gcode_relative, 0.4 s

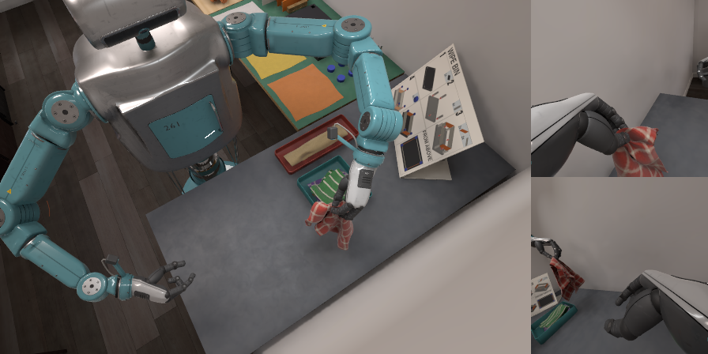R 484 -203 960, -18 88 -44, 98 22 3, 17, tips 15 24 124, 15 69 125, 7 43 74. L 581 208 1102, -11 -31 -95, -87 49 -6, 0, tips 16 -41 123, 21 -55 125, 5 -54 124. Base. Camera 719 -42 1781, -40 19 -90, 52 86 -5

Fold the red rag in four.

T1 G91 G1 X-1.9 Y10.5 Z5.3 A6.4 B1.9 C-1.6 S16.9
T2 G91 G1 X-31.0 Y-56.5 Z24.4 A-2.7 B2.0 C-0.3 S0.0
